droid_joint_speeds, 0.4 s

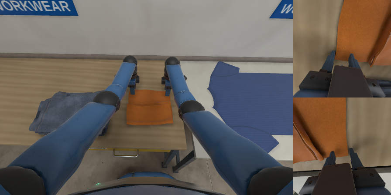R joints -7 46 46 1 -97 -81, 661 -138 828, -9 0 -100, 100 -2 -9, 46. L joints -11 53 33 1 -91 -80, 674 92 828, -9 0 -100, -100 2 9, 45. Torso joints 636. Base. Head 0 55. Camera 103 0 1551, 57 0 -82, 0 -100 0

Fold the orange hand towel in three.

[0.00, 0.01, -0.06, 0.00, 0.05, 0.00, 0.51, 0.00, 0.01, -0.06, 0.00, 0.04, 0.00, 0.52, -0.001, 0.000, 0.000, 0.000, 0.00, 0.00]
